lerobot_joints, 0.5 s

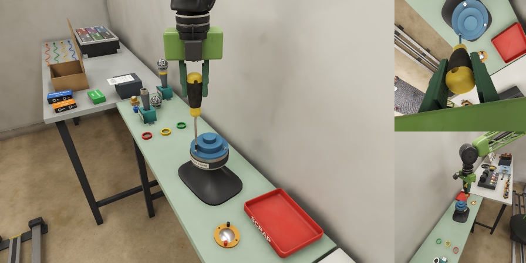R joints 5 38 76 0 66 151, 958 -82 284, 0 0 -100, 40 -92 0, 33. Torso joints 578. Base. Camera 504 -286 530, 75 33 -57, 39 -92 -2
{"j1.pos": 5.3, "j2.pos": 38.2, "j3.pos": 76.0, "j4.pos": 0.1, "j5.pos": 65.9, "j6.pos": 151.3, "grip.pos": 31, "t1.pos": 578.3, "forward.pos": 0.0, "left.pos": 0.0, "turn_left.pos": 0.0}

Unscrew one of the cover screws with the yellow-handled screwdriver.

{"j1.pos": 5.2, "j2.pos": 38.6, "j3.pos": 76.5, "j4.pos": -0.2, "j5.pos": 65.0, "j6.pos": 126.0, "grip.pos": 0, "t1.pos": 578.1, "forward.pos": 0.0, "left.pos": 0.0, "turn_left.pos": 0.0}
